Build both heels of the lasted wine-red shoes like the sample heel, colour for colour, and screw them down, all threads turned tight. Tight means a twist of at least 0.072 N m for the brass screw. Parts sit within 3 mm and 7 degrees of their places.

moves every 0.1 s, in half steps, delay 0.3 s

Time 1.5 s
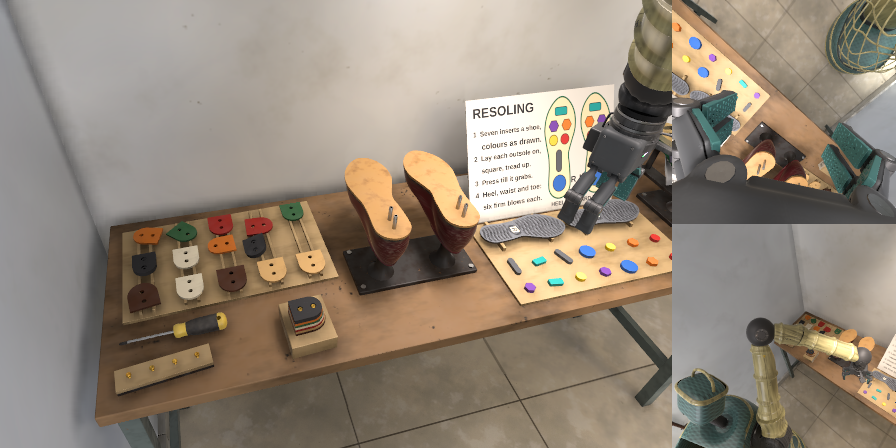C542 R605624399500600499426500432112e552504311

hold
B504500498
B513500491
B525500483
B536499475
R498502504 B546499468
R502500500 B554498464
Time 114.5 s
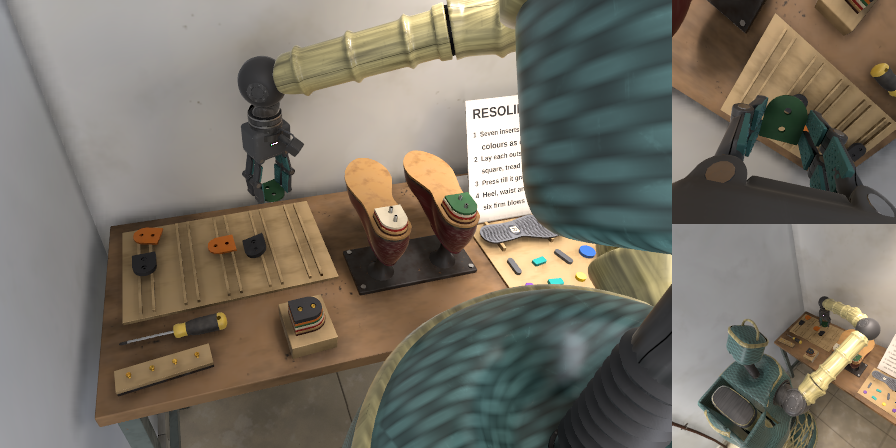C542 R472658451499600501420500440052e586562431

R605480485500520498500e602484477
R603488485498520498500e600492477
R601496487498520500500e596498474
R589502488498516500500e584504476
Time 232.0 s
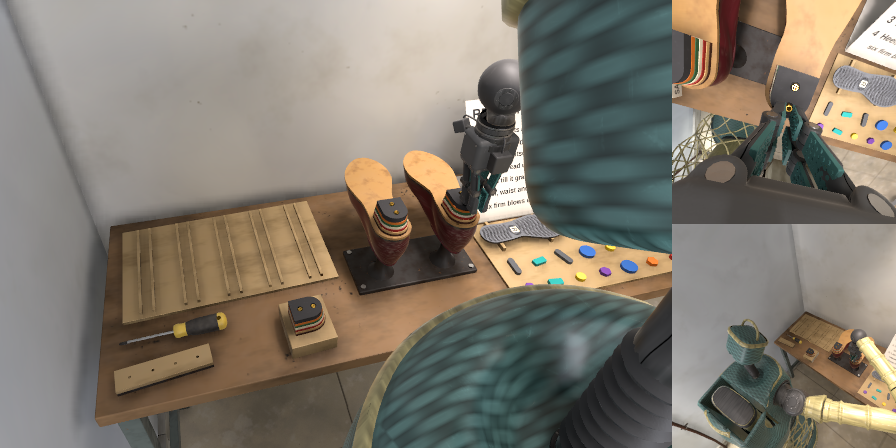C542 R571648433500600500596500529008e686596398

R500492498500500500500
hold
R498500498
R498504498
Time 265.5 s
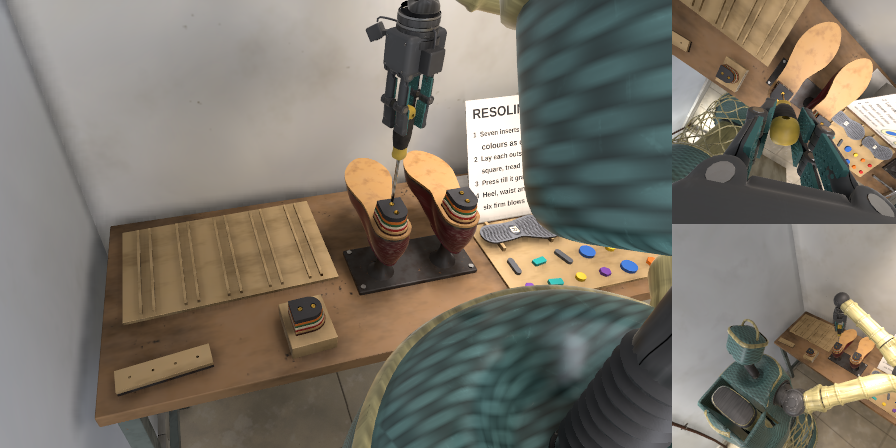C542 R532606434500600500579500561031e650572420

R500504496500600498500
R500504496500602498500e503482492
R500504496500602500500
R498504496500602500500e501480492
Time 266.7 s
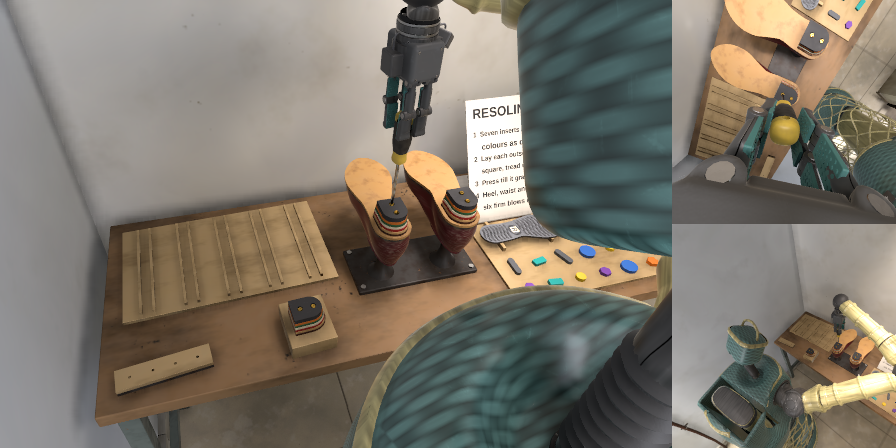C542 R532608433500600500535500406031e651562415

R496504502500602500500
R496504502500604500500e497474488
R498504502502606500500e499476488
R498504502502606500500
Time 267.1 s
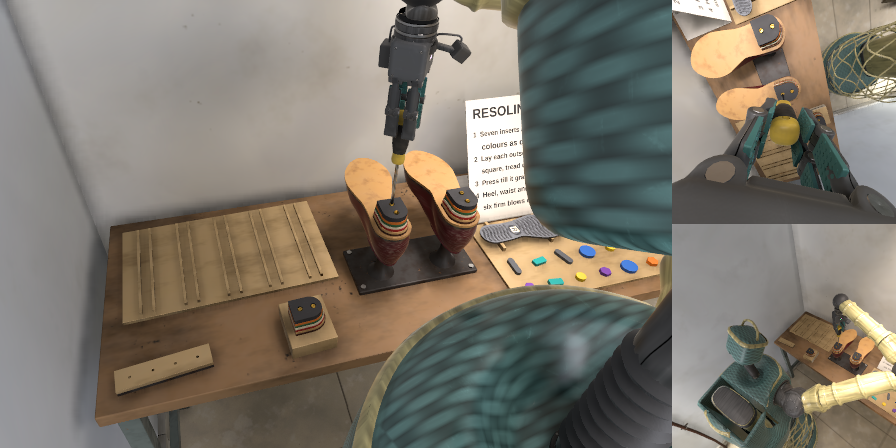C542 R531608433500600500459500409031e650557413

R500504502500608500500e499474486
R500504502500606500500
R500504502500606498500e495470484
R500504500500608498500
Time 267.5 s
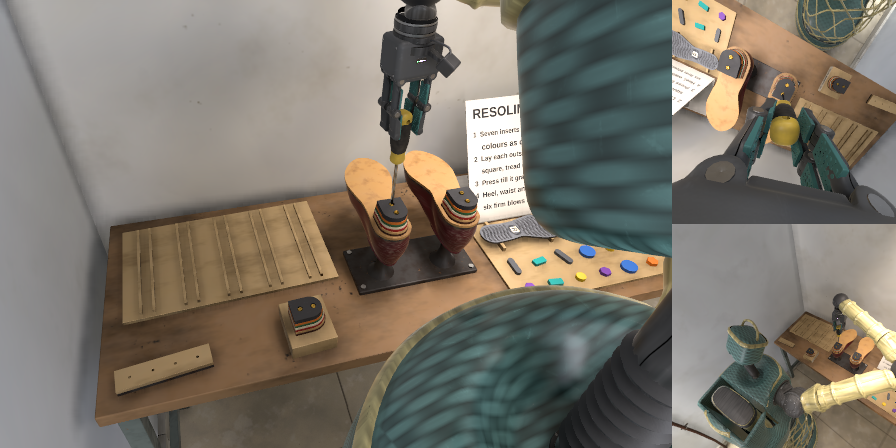C542 R531608433500600500406500466031e650550410

R502504500500606498500e495468482
R502500500500594498500
R502492500500552498500
R500484498500504498500e498496498
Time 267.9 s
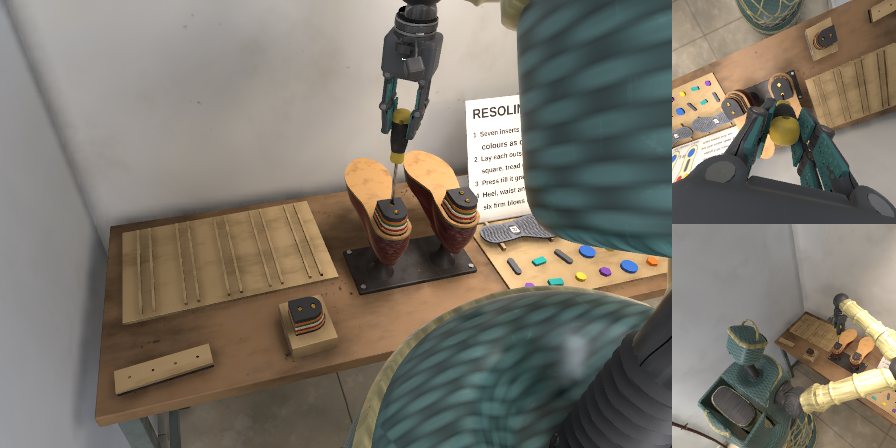C542 R531608434499600500411499545031e649544406

R498486498500448498500e501518512
R498496500500408500500e505530518
R498500500498396500500
R498500498498394500500e503532520
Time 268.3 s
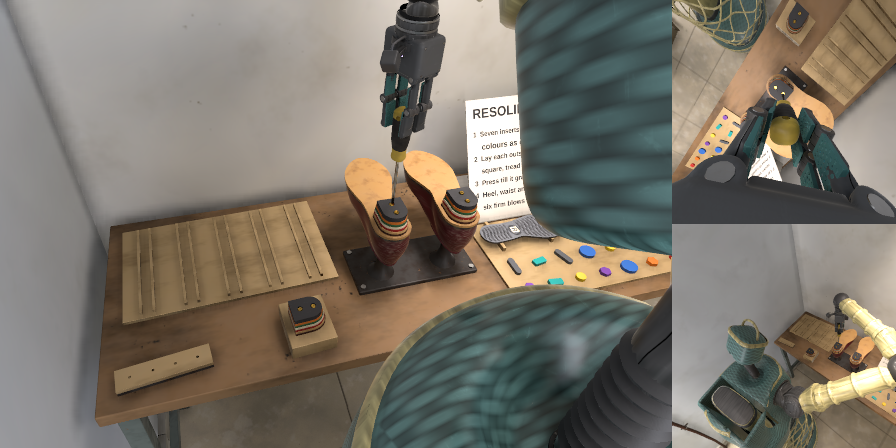C542 R531606434500600500436500577031e648540404

R498498498500394500500
R498500498500392500500e505532518
R498500498500394500500
R498500498500394500500e501530516
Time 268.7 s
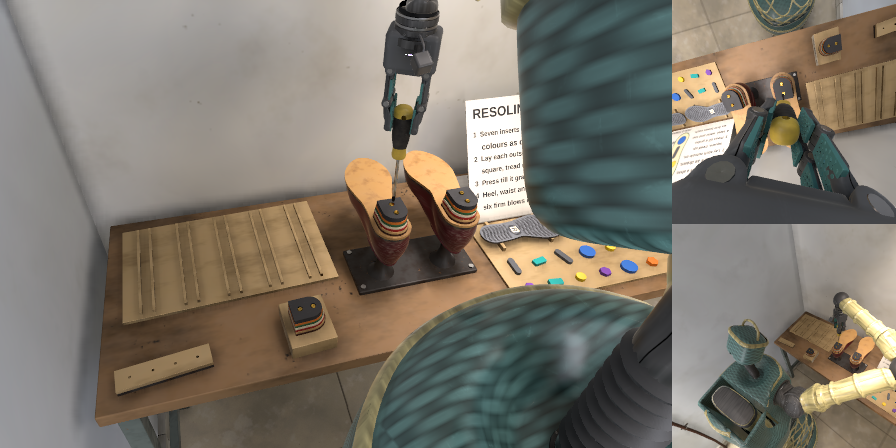C542 R531606433500600500401500513031e649546408

R498498498500396500500
R500500498500398500500e501528514
R500500498498398500500
R500500498498400500500e503526512
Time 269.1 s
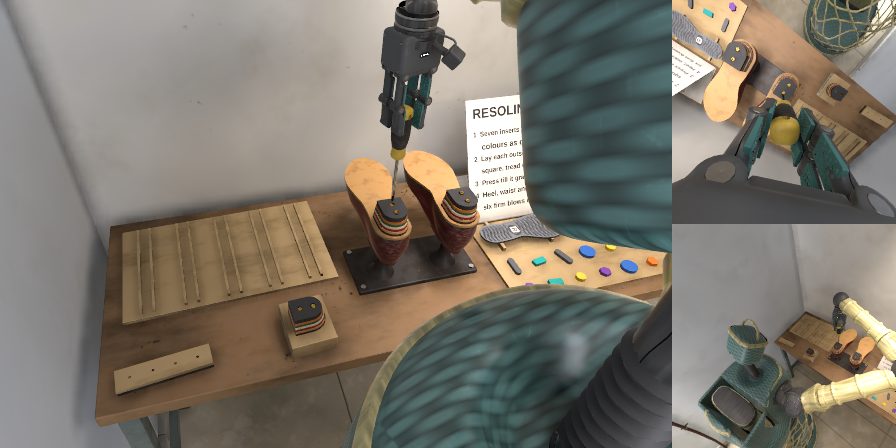C542 R531606433500600500423500436031e650553411

R500500498500400500500
R500500498500398500500e499524512
R500498498500406500500
R500500500500434500500
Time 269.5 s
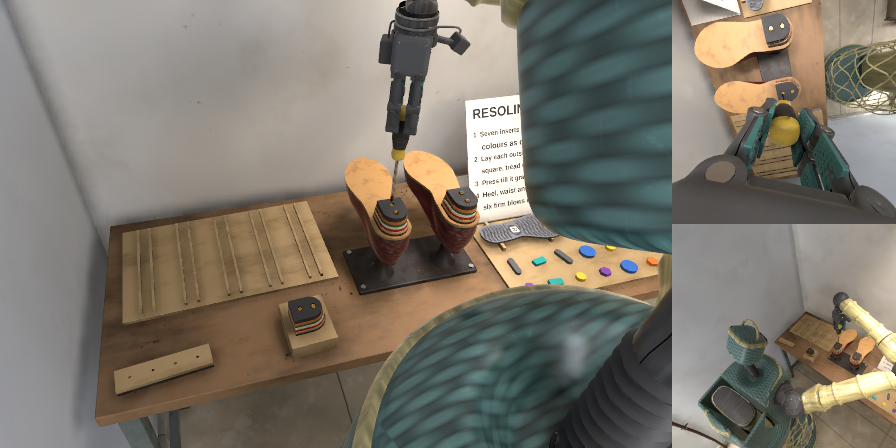C542 R531606433500600499490499400031e650558414

R498498500500456500500e500512506
R498500498500464500500
R500500498500466500500
R500498498500466500500
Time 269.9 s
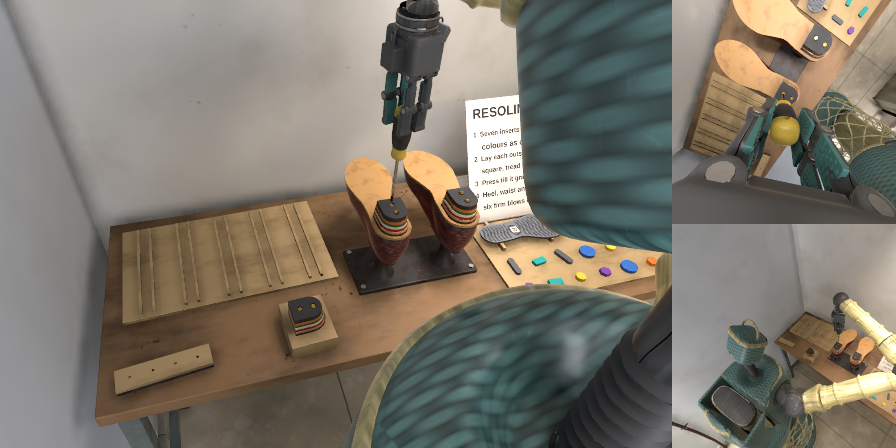C542 R531606433500600500553500415031e650562416

R500498498500464500500
R500500500500446500500e497518508
R500500500500418500500
R500500502500404500500e497522510
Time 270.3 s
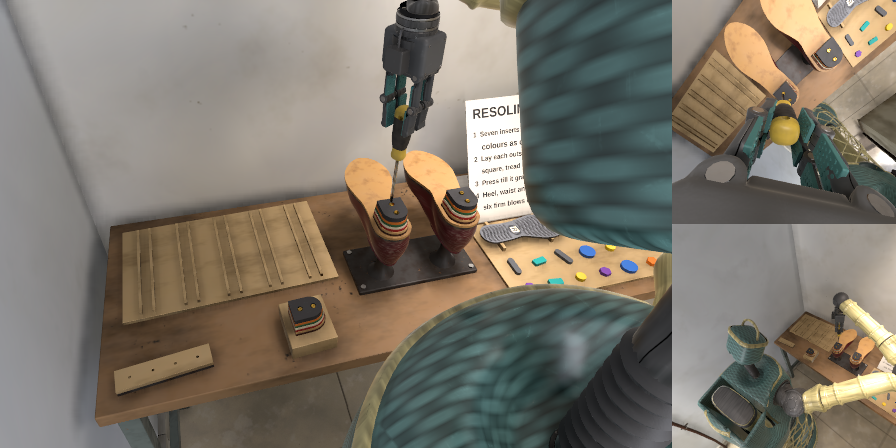C542 R531606433500600500574500433031e650564417

R500498500500400500500
R500500500500400500500e495522510
R500498500500398500500
R500500500500408500500
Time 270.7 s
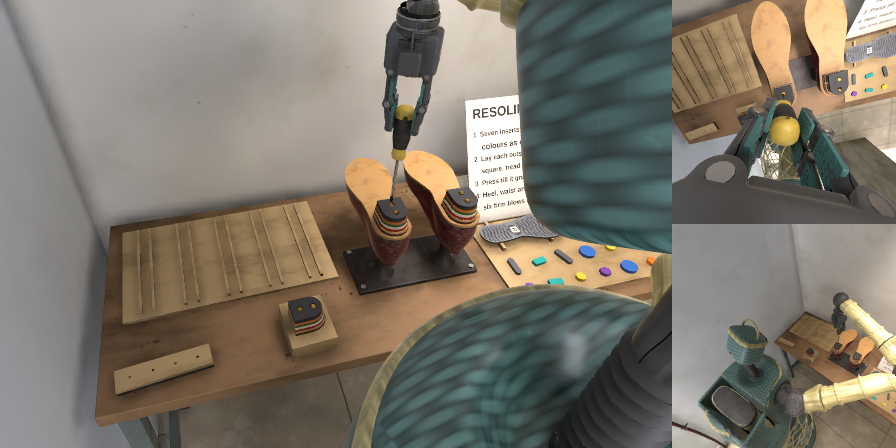C542 R532606433500600500599500484031e650568419

R498500500500446500500
Re498508504
R498498498500498498500
hold
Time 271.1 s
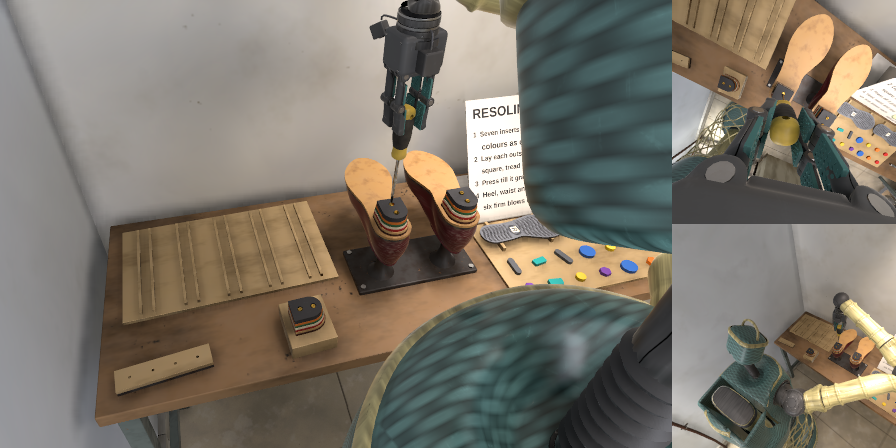C542 R532606433500600500584500555031e650572420

hold
R500502500
R500506502
R500510502
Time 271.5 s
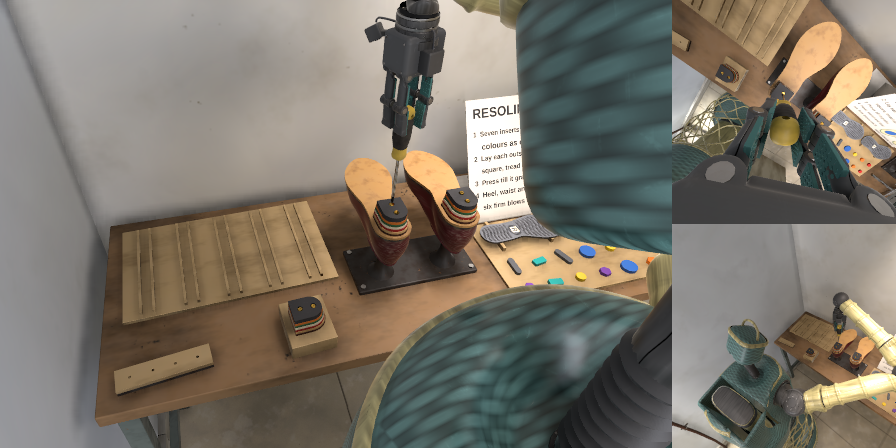C542 R532606433500600500579499561031e649573421

R500512500500506500500
R500508498500542500500
R502504496500582500500e504490494
R500504496500600500500
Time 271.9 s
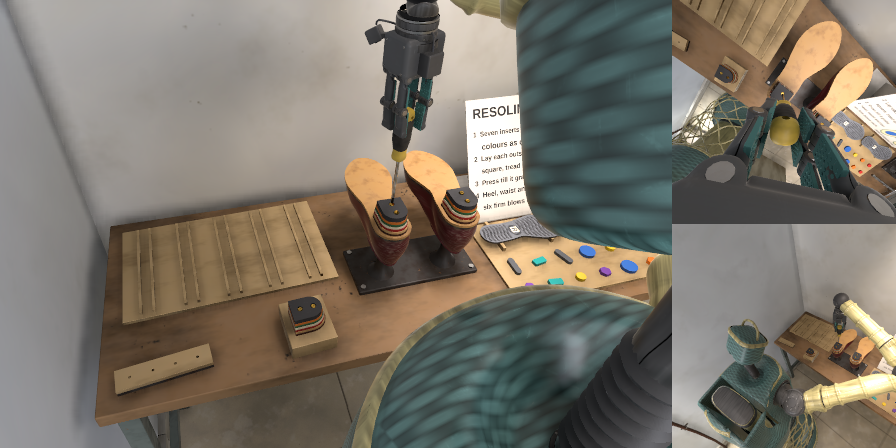C542 R532607434500600500579499561031e649573421

R500504496500600500500e503484492
R498504496500602500500
R498504496500604500500e501482492
R496504496500602500500
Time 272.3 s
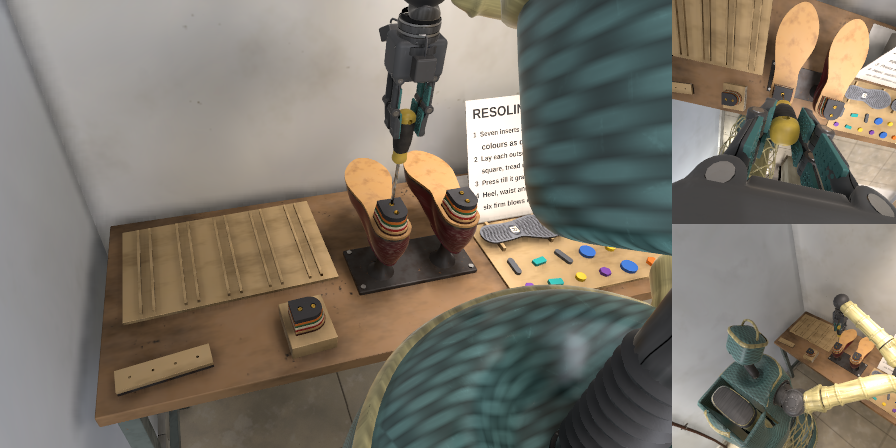C542 R532608433500600500599500514031e651571419

R496504496498602500500e498482494
R496504498498602500500
R496504498498602500500e499480492
R496504498500602500500
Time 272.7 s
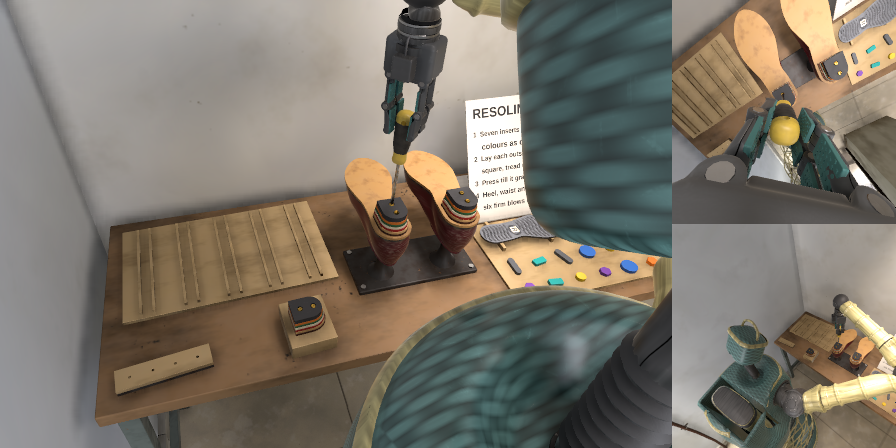C542 R532608433500600501581500441031e651566417

R496504500498602500500e499480492
R496504500498602500500
R496504500498602500500e497480492
R496504500500602500500
